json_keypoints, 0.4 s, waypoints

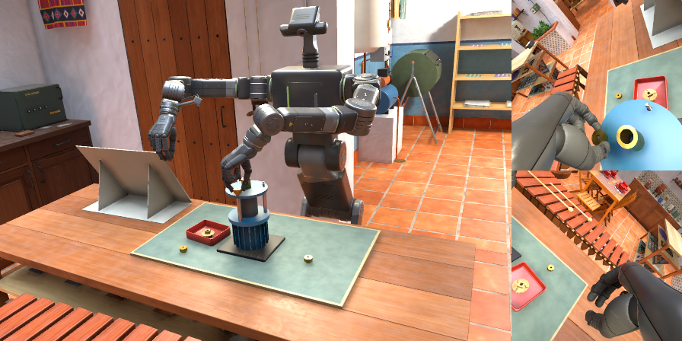R 534 -308 1115, 0 0 -100, 99 15 0, 11, tips 15 34 124, 24 60 125, 6 60 125, -10 40 66, -21 39 60. L 613 1 1070, -1 1 -100, -48 88 1, 8, tips 17 -30 124, 16 -63 124, 6 -43 64, -9 -41 57, -21 -41 52. Base. Camera 1573 611 1519, -82 -47 -33, -47 88 -7
{"right": {"points": [533.3, -307.9, 1235.5, 518.3, -310.2, 1115.5, 548.9, -305.6, 1115.5], "thumb": [14.9, 33.9, 124.4], "index": [23.8, 60.0, 125.3], "middle": [6.3, 59.6, 125.2], "ring": [-9.9, 40.2, 65.9], "little": [-21.3, 39.1, 59.6]}, "left": {"points": [613.6, -0.3, 1190.2, 606.0, 13.2, 1070.4, 619.4, -11.2, 1070.0], "thumb": [16.8, -30.4, 123.6], "index": [16.1, -63.2, 124.5], "middle": [6.3, -43.5, 64.4], "ring": [-9.4, -41.0, 57.0], "little": [-21.3, -40.6, 51.8]}, "base": [0.0, 0.0, 0.000]}

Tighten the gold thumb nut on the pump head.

{"right": {"points": [533.7, -308.4, 1235.4, 518.5, -310.6, 1115.3, 549.3, -306.0, 1115.4], "thumb": [15.0, 34.1, 124.6], "index": [23.8, 60.2, 125.3], "middle": [6.2, 59.5, 125.7], "little": [-21.4, 39.4, 59.3]}, "left": {"points": [615.6, 1.6, 1191.3, 610.1, 15.2, 1071.3, 620.2, -12.2, 1071.3], "thumb": [16.5, -30.3, 123.7], "index": [16.1, -64.3, 124.5], "middle": [6.3, -43.7, 65.2], "ring": [-9.6, -41.1, 57.8], "little": [-21.0, -40.7, 51.7]}, "base": [0.1, 0.0, 0.000]}
